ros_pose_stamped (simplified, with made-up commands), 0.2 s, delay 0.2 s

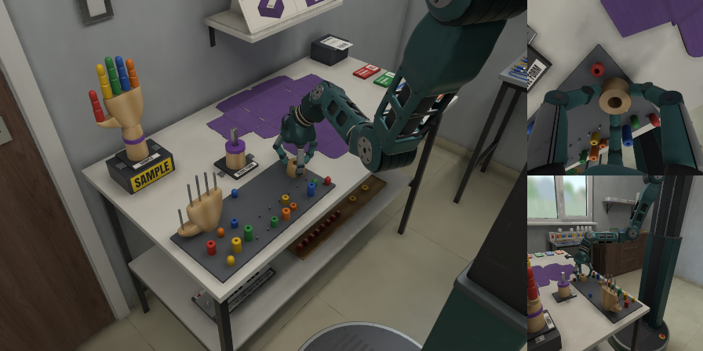R 474 -120 40, 0 0 -100, -91 -41 0, 48, tips 0 -33 152, 28 16 152, -28 16 153. Base. Camera -147 542 790, 57 -49 -66, -66 -75 -1
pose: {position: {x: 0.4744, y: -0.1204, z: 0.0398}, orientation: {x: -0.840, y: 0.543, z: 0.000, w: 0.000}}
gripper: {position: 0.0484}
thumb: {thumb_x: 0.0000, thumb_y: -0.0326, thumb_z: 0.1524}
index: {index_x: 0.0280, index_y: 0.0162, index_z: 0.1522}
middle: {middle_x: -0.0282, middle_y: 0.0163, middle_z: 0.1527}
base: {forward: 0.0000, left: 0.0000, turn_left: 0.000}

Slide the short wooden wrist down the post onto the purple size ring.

pose: {position: {x: 0.4751, y: -0.1195, z: 0.0520}, orientation: {x: -0.842, y: 0.539, z: 0.000, w: 0.000}}
gripper: {position: 0.0322}
thumb: {thumb_x: 0.0000, thumb_y: -0.0152, thumb_z: 0.1465}
index: {index_x: 0.0074, index_y: 0.0044, index_z: 0.1435}
middle: {middle_x: -0.0065, middle_y: 0.0035, middle_z: 0.1429}
